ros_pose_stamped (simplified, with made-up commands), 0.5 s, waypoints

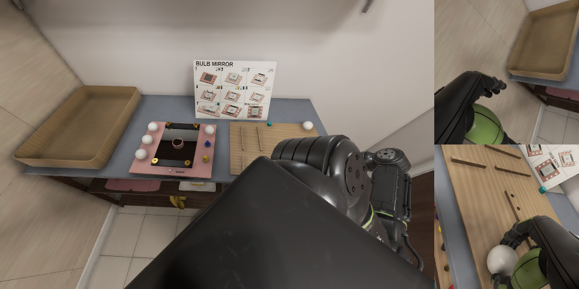R -40 -570 33, 0 0 -100, 100 -6 0, 41, tips 15 19 124, 24 74 125, 6 75 125, -10 40 61, -21 40 56. L 440 273 451, 0 0 -100, -100 0 0, 96, tips 15 12 123, 21 -106 124, 4 -106 125, -13 -107 122, -28 -104 102. Base. Head -44 55. Camera 71 -50 621, 41 -40 -82, -69 -72 0
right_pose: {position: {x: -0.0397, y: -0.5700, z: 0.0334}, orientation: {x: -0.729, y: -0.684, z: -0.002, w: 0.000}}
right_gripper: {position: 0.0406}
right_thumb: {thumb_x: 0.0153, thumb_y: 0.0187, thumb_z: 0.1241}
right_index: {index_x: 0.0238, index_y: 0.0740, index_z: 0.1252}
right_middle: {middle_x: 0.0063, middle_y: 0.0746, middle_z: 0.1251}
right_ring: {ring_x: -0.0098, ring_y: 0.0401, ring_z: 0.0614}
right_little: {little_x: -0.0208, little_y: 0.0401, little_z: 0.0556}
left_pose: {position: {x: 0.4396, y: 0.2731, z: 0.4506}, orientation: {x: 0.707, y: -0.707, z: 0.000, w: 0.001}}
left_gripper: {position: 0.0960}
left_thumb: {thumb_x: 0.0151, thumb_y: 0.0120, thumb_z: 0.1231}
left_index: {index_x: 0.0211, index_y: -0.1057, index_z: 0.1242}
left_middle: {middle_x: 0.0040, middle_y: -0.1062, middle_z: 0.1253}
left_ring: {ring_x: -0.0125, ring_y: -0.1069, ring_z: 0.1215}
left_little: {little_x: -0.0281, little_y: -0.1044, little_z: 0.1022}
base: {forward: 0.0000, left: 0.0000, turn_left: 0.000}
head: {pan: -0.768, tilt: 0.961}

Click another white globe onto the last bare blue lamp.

right_pose: {position: {x: -0.0227, y: -0.5600, z: 0.0497}, orientation: {x: -0.729, y: -0.684, z: -0.002, w: 0.000}}
right_gripper: {position: 0.0256}
right_thumb: {thumb_x: 0.0161, thumb_y: 0.0404, thumb_z: 0.1193}
right_index: {index_x: 0.0227, index_y: 0.0634, index_z: 0.1232}
right_middle: {middle_x: 0.0063, middle_y: 0.0630, middle_z: 0.1221}
right_ring: {ring_x: -0.0098, ring_y: 0.0409, ring_z: 0.0571}
right_little: {little_x: -0.0212, little_y: 0.0409, little_z: 0.0523}
left_pose: {position: {x: 0.4396, y: 0.2729, z: 0.4506}, orientation: {x: 0.707, y: -0.707, z: 0.000, w: 0.001}}
head: {pan: -0.765, tilt: 0.961}
